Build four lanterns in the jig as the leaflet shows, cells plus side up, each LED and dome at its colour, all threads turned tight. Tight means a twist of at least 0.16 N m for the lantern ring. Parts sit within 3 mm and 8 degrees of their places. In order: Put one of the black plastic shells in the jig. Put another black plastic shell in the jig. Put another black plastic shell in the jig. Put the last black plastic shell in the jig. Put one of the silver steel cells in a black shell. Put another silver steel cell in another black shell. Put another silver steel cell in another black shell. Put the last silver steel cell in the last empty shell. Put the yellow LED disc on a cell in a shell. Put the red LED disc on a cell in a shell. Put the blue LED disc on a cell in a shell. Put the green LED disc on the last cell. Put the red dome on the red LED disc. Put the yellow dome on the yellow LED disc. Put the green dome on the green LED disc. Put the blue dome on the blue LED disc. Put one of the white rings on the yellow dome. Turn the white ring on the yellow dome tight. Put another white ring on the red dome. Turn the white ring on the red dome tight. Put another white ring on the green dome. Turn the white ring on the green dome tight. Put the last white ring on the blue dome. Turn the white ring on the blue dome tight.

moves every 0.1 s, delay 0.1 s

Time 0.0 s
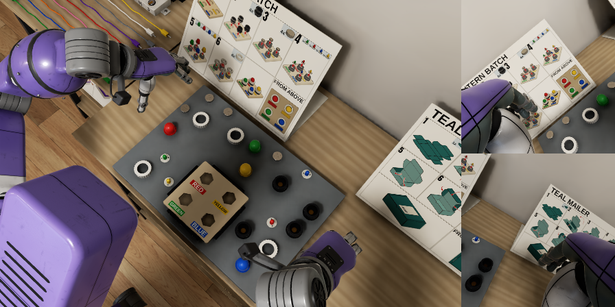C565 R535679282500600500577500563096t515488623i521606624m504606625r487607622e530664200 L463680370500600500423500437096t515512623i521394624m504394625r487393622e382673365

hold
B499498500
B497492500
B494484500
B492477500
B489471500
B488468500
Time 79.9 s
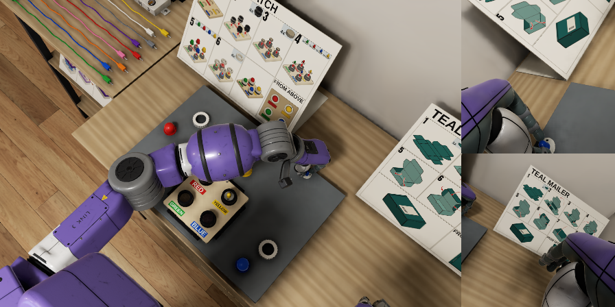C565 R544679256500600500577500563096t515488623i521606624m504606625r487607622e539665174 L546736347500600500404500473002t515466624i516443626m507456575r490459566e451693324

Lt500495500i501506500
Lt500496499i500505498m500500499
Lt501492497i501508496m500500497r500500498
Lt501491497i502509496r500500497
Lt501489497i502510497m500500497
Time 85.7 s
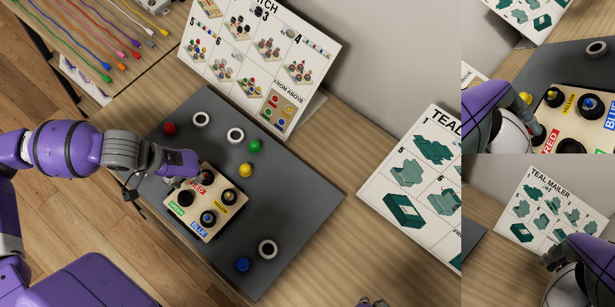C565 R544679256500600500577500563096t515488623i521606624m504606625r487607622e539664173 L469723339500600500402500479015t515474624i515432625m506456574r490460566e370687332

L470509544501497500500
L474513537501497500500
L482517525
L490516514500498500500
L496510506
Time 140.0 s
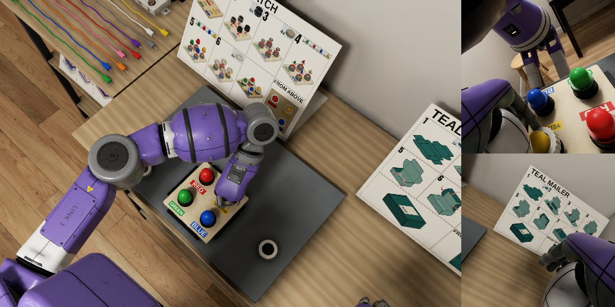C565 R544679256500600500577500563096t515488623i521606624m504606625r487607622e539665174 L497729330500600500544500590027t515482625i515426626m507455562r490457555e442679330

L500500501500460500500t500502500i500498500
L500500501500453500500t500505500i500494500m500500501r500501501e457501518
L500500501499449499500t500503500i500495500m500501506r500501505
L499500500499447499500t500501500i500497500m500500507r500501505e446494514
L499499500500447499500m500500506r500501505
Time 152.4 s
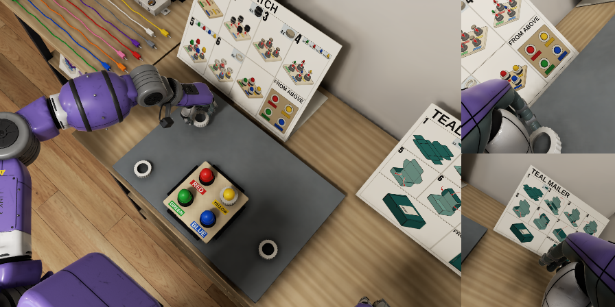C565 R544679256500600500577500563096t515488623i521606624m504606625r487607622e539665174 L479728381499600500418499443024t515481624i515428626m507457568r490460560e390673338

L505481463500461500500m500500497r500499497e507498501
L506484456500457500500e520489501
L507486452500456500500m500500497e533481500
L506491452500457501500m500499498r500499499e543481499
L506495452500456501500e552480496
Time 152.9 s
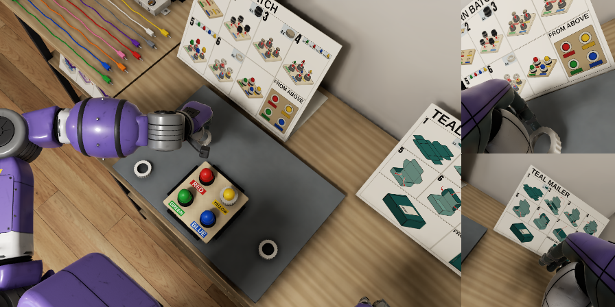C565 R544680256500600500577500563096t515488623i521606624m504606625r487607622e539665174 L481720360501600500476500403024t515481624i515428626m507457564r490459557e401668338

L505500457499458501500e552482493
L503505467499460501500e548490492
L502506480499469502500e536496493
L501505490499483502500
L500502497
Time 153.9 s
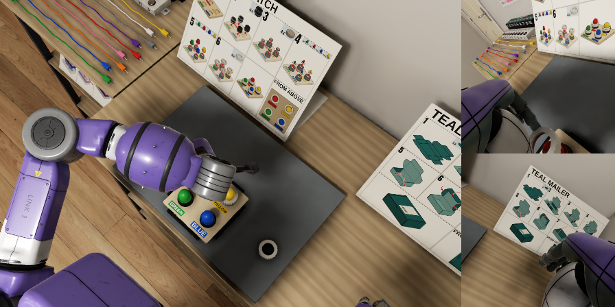C565 R544679256500600500577500563096t515488623i521606624m504606625r487607622e539665174 L483721343500600500541500409025t515481624i515428626m507456563r490458556e421663335

L500505500
L500506500
L500506500
L499506500
L499506500
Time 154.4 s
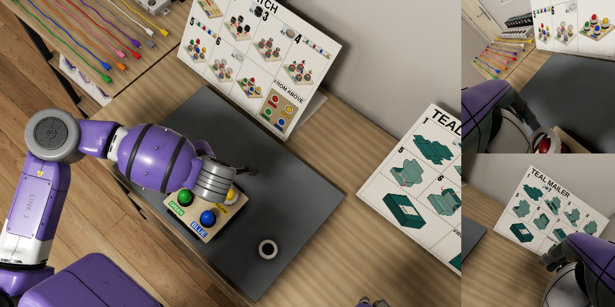C565 R544679256500600500577500563096t515488623i521606624m504606625r487607622e539665174 L483724343500600500541500409025t515481624i515428626m507456563r490458556e421664335

L500506500
L500506500
L500506500
L500506500
L500506500
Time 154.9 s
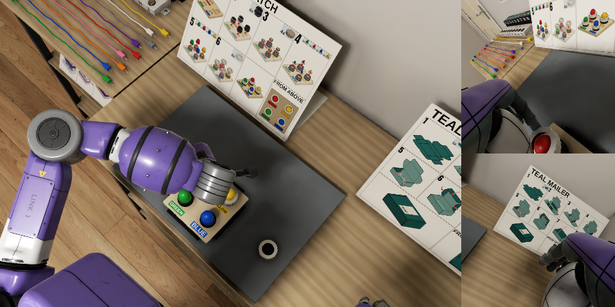C565 R544679256500600500577500563096t515488623i521606624m504606625r487607622e539665174 L483727343500600500541500409025t515481624i515428626m507456563r490458556e421666335

L500506500
L500505500
L500503500
hold
hold
L501501500500511500500
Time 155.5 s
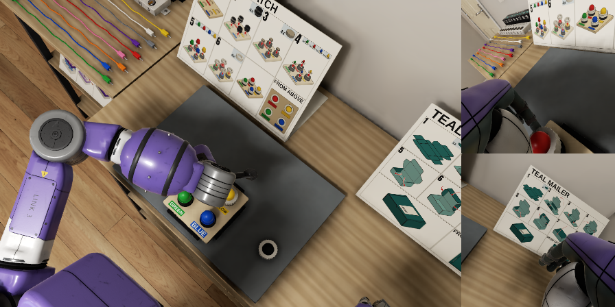C565 R544679256500600500577500563096t515488623i521606624m504606625r487607622e539665174 L483729343500600500541500409025t515481624i515428626m507456563r490458556e421667336

L501501500500525500500e481497503
L500501500499539500500
L500501500499548500500
L500501500500553499500e450509504
L501501500500554499500
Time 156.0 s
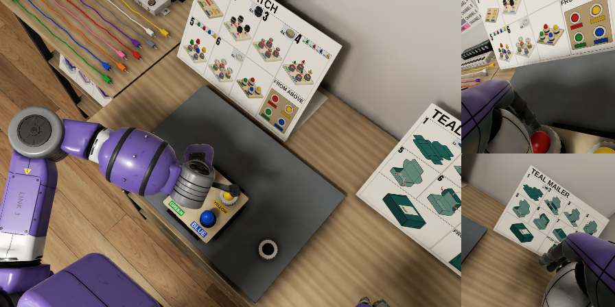C565 R544679256500600500577500563096t515488623i521606624m504606625r487607622e539665174 L483729343499600500483500401025t516481624i515428626m507456563r490458556e404668338

L501501500499555499500
L500501500499554500500
L500501500500550499500e470510496
L500501500499546499500
L500501500499544499500
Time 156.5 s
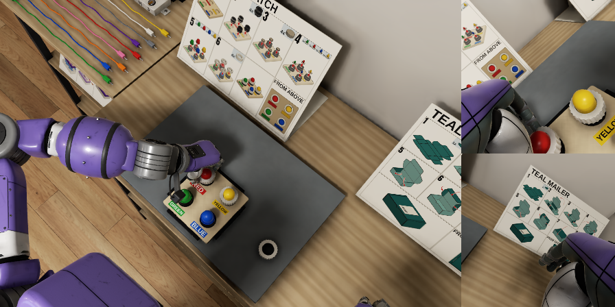C565 R544679256500600500577500563096t515488623i521606624m504606625r487607622e539665174 L483729343499600501410500456025t516481624i515428626m507456563r490458556e386674337

L500501500499544500500t499489498i502513497m500499499r500499499
L500501500500545500500
L500501500500546500500
L500501500500549500500
L500501500500550500500
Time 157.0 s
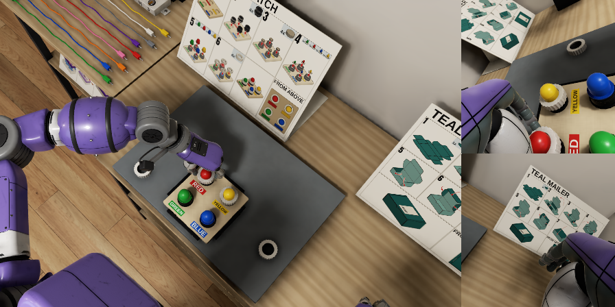C565 R544679255500600500577500563096t515488623i521606624m504606625r487607622e539665174 L483729343500600500406500535025t515481624i515428625m507455562r490457555e392678339

L500501500500553500500e543505504
L500501499500555500500
L500501499500556501500e556500498
L500501500500554501500
L499501500501555501500
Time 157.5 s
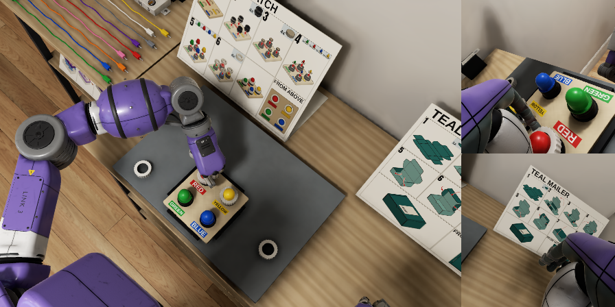C565 R544679256500600500577500563096t515488623i521606624m504606625r487607622e539665174 L483729343501600500473501596025t515482624i515428625m507455562r490457555e416680339

L499501500501555501500e552498488
L499501500501552502500
L500500500501534502500
L500500500501515501500
hold
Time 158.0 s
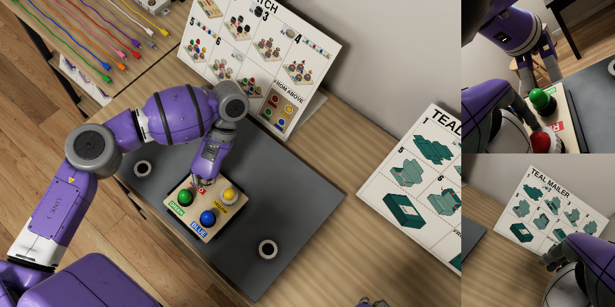C565 R544679255500600500577500563096t515488623i521606624m504606625r487607622e539665174 L483729342501600499550501587026t515482624i515429625m507455562r490457555e433679334

L500500501501501501500
hold
hold
L500501500501496500500t500490499i501510498
L500501500501491500500t500496500i501504500
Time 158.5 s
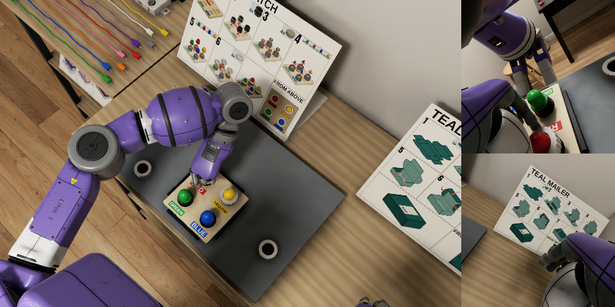C565 R544679255500600500577500563096t515488623i521606624m504606625r487607622e539665174 L483729343500600499551501586026t515482624i515429625m507455562r490457555e433679334

L500500501500481500500t500501500i500499500
L501501501500470500500t500501500i500499500e479500507
L501501501500459500500t501502500i500499500
L500500500500450499500t501503500i500498500
L500499500500447499500t500504500i500497500e448498510
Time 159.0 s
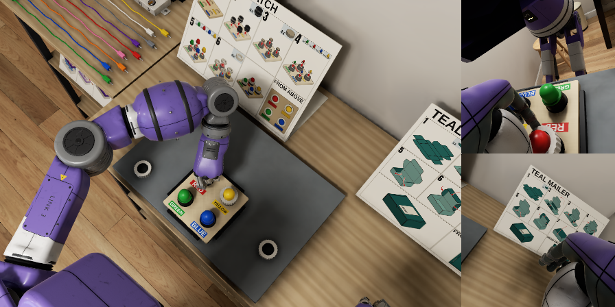C565 R544679256500600500577500563096t515488623i521606624m504606625r487607622e539665174 L484730343499600500502500600029t515484624i515426626m507455562r490457555e420680338

L500499501499445499500t500502500
L500499501499446499500i500497500m500501504r500502504
Re500500500 L500500501500445499500m500502507r500503506e448496498
L500499500500448499500i500498500m500502507r500503507
L500499500500450499500t500499500m500500506r500501506
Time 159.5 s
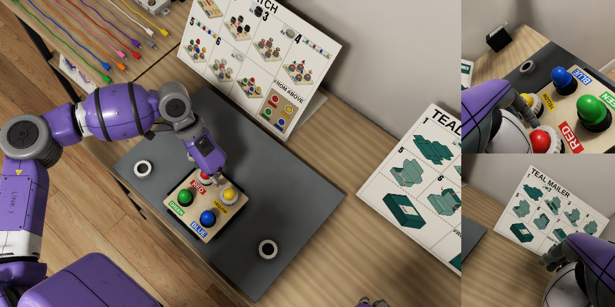C565 R544679256500600500577500563096t515488623i521606624m504606625r487607622e539665174 L484730343499600501418499558033t515486624i515422625m507457568r490460560e394678339

L500499500500452499500m500500505r500500504
L500499500500455499500r500499503e481493495
L500499500500457499500
L500500500500456499500r500500501e498498499
L500500500500456500500e506504502
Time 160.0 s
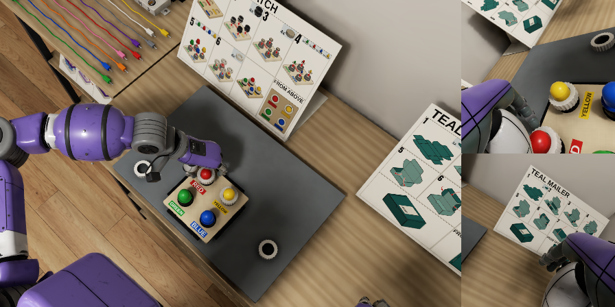C565 R544679256500600500577500563096t515488623i521606624m504606625r487607622e539665174 L483729343500600500402500478032t515486624i515421625m507457574r490459566e385676337

L500500501500453500500
L500499501501448500500
L501499501501446500500
L500500500500445500500
L500501500500445501500e554486499
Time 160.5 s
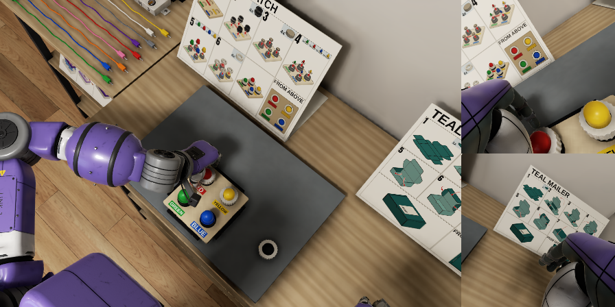C565 R544679256500600500577500563096t515488623i521606624m504606625r487607622e539665174 L483729344501600500456500410032t515486624i515421625m507457574r490460566e400674339

L500500500500445501500
L500500499500446501500e552488492
L499502498500444502500e551482487
L499499499500445502500e547474482
L499498499500446501500e540482483
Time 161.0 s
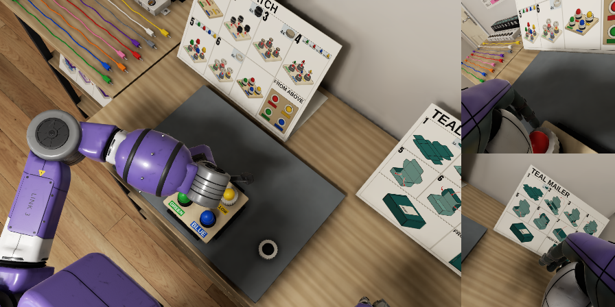C565 R544679256500600500577500563096t515488623i521606624m504606625r487607622e539665174 L483730344501600500550500413032t515486624i515421625m507457574r490460566e426665334

L500498499500462501500
hold
L500500500
L499500500500500500500
hold
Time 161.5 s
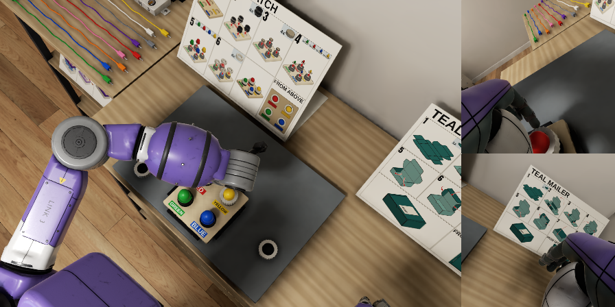C565 R544679256500600500577500563096t515488623i521606624m504606625r487607622e539665174 L483729343500600500582500443032t515486624i515421625m507457574r490460566e432664332

hold
Lt500498500i500502500
Lt500495500i500505500
hold
Lt500495500i500505500
Lt500501500i500505500
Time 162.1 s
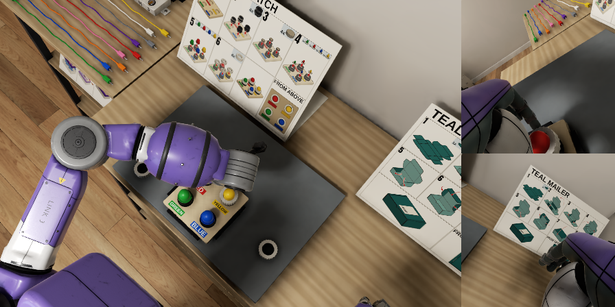C565 R544679256500600500577500563096t515488623i521606624m504606625r487607622e539665174 L483729343500600500582500443026t515482625i515425626m507457574r490460566e432664332

Lt500499500i500502500
Lt500493499i500506499m500500499r500500498
Lt501488498i501509498m500500497r500500497
L500500500500501500500t501487498i501510498r500500497
L500500500500509500500t501487498i502512498m500500497r500500497
L500500500500521500500i501512498m500500497r500500497e489494502
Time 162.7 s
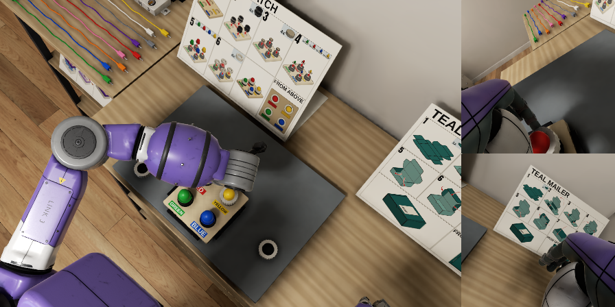C565 R544679256500600500577500563096t515488623i521606624m504606625r487607622e539665174 L483729343500600500581500441024t515481624i515427625m507457571r490460563e431664332

L500500500500536500500m500500497r500500497
L500500500500548500500m500500497r500500497e468492507
L500501500500554500500
L500501500499556500500t499488498m500500497r500499497e451509512
L500501500499555500500
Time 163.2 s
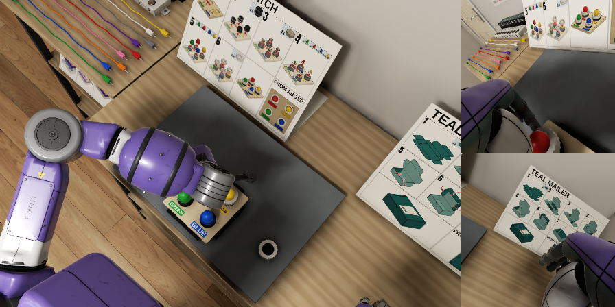C565 R544679255500600500577500563096t515488623i521606624m504606625r487607622e539665174 L483729343499600500518500402024t516481624i514427625m507457567r490460559e414663336

L500501500500555499500e444525509
L500500500500556499500m500499498r500499499
L500500500499556500500
L500501500499553500500
L500501500499550499500
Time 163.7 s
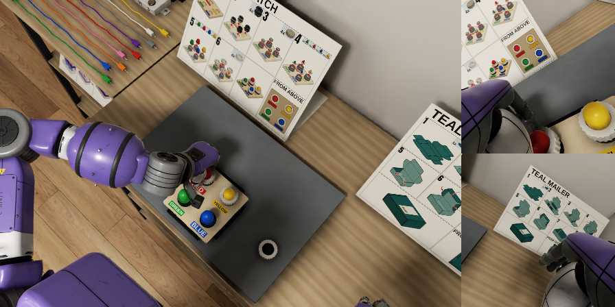C565 R544679256500600500577500563096t515488623i521606624m504606625r487607622e539665174 L483729343499600500427499432024t515481624i514427625m507456563r490458556e389673338

L500500501499546499500e482506497
L500501501499544499500
L500500501499542499500
L500501501499543500500e511503503
L500501500499544500500
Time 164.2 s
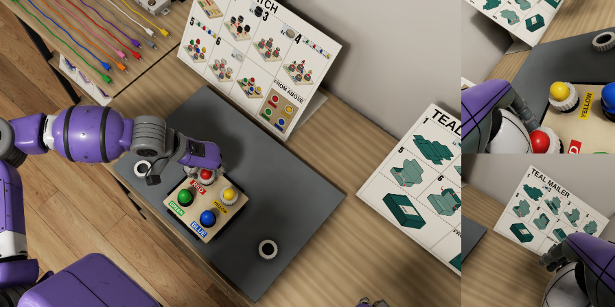C565 R544679255500600500577500563096t515488623i521606624m504606625r487607622e539665174 L483729343500600501400500506024t516481624i515427625m507456563r490458556e387676337

L500501500499546500500
L500501500499551501500e539505506
L500501500499554501500
L500501500499557501500e554503501
L500501500499557501500
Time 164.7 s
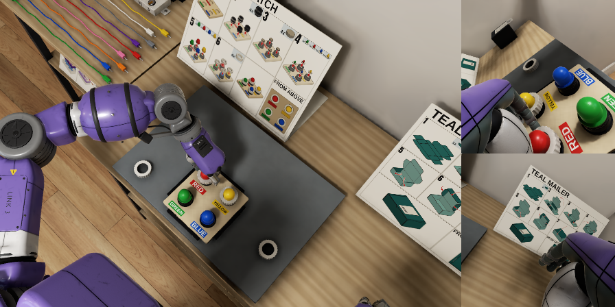C565 R544679255500600500577500563096t515488623i521606624m504606625r487607622e539665174 L483730343501600501443500582024t516480624i514427626m507456563r490458556e407678340

L500500500499555501500e558501493
L500501500500555501500t498489498i502513497m500499499r500499500
L500501500500556501500e551498486
L500500500500547502500
L501500500500527502500
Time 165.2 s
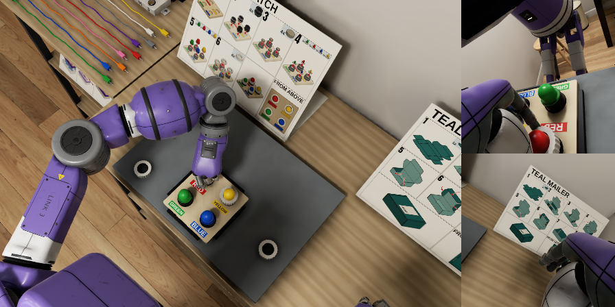C565 R544679256500600500577500563096t515488623i521606624m504606625r487607622e539665174 L483730343501600499538500593025t515480624i515427625m507455562r490457556e432678335

hold
L500500500
hold
L500500500501499500500t499493499i501508499
L500500500501495500500t500499500i500501500
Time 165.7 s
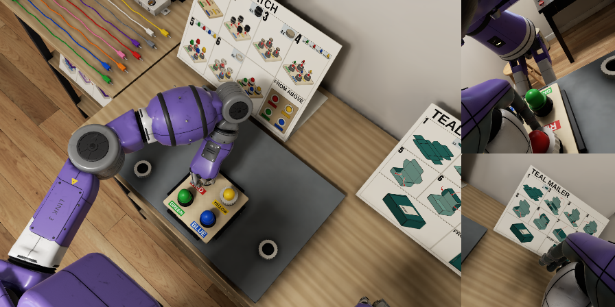C565 R544679256500600500577500563096t515488623i521606624m504606625r487607622e539665174 L483730343500600499551501586025t515480624i515427625m507455562r490457556e434678334

L500500500500488500500t500501500i500499500
L500500500500478500500t500501500i500499500
L500500500500467500500t500502500i500498500e474499508
L500500500500456500500t500502500i500498500
L500500500500448499500t500504500i500497500
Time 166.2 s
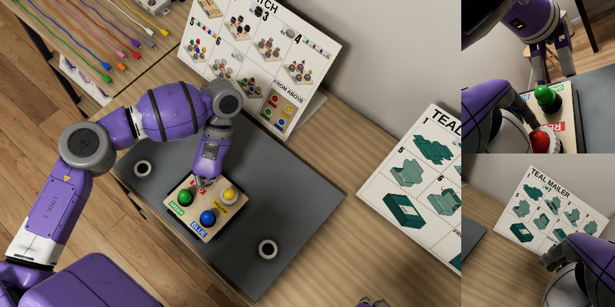C565 R544679256500600500577500563096t515488623i521606624m504606625r487607622e539664173 L483730343499600500515500599029t514483624i515424625m507455562r490457556e423678337

L500500500500445499500i500497500m500501505r500502504e443500509
L500499500500444499500t501502500m500501506r500501505
Re500500501 L500500500499444499500t501500500m500500506r500501505e445495500
L500500500499445499500m500500506r500501505
L500500500500447499500m500501505r500501505
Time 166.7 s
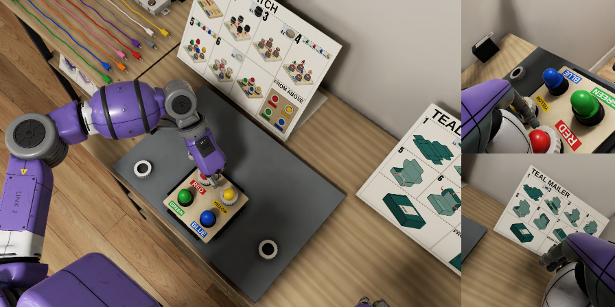C565 R544679256500600500577500563096t515488623i521606624m504606625r487607622e539665174 L483730343499600500426499567033t515486624i515421625m507456569r490459562e396677339

L500499500500451499500m500501504
L500499500500454498500e476492494
L500500499500457499500
L500500499500457499500e491501498
L500500500500456500500e500512502
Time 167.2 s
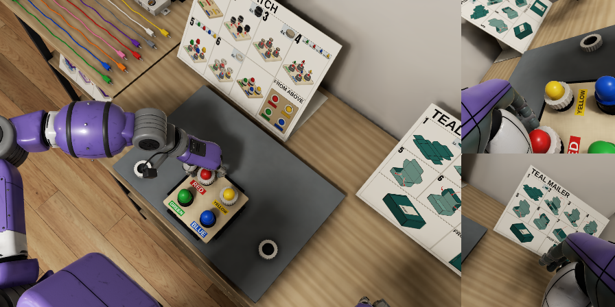C565 R544679256500600500577500563096t515488623i521606624m504606625r487607622e539665174 L483730343500600500401500488032t515486624i515421625m507457574r490459566e385675337

L500500501500454500500
L501499501501450500500
L501500500501446500500
L501500500501445500500
L500500501501445500500e551487501
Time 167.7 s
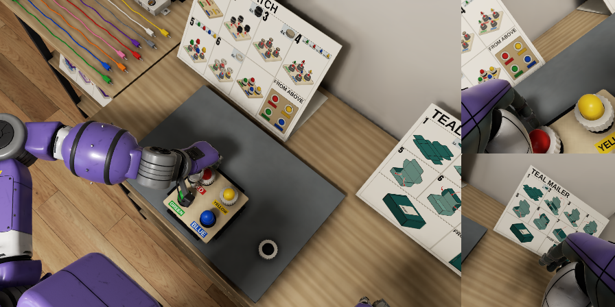C565 R544679255500600500577500563096t515488623i521606624m504606625r487607622e539665174 L483730343500600500446500416032t515486624i515421625m507457574r490459566e398675339

L500500501500444501500e556485497
L500500500500443501500
L500501499500444502500e552486490
L499501499500445502500e549476484
L499499500500444502500e545475481
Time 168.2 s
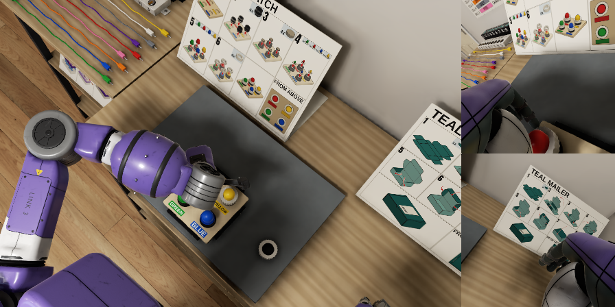C565 R544679256500600500577500563096t515488623i521606624m504606625r487607622e539665174 L483730343501600500541500409032t515486624i515421625m507457574r490459566e424667335

L500499500500447501500e537485483
L501498500500466500500
L500499500
L499500499500498500500
hold
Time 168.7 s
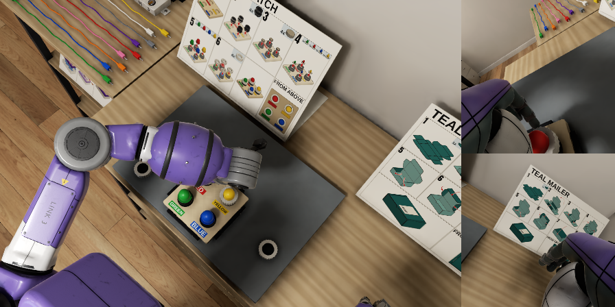C565 R544679256500600500577500563096t515488623i521606624m504606625r487607622e539665174 L483730343500600500586500448032t515486624i515421625m507457574r490459566e433664331

hold
Lt500497500i500503500
Lt500495500i500505500
Lt500495500i500505500
Lt500495500i500505500
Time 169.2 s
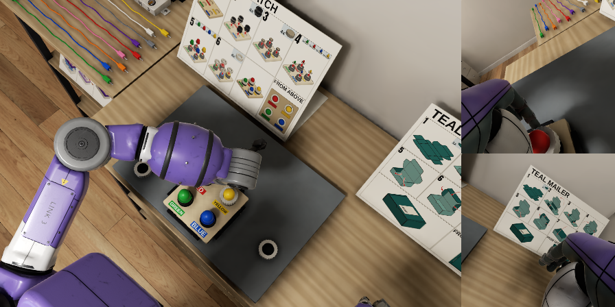C565 R544679256500600500577500563096t515488623i521606624m504606625r487607622e539665174 L483730343500600500586500448026t515482625i515425625m507457574r490459566e433664331

Lt500501500i500505500
Lt500495499i501506499
Lt501489498i502511498m500500497r500500497
Lt501483497i502515497
L500500500500502500500m500500497r500500497
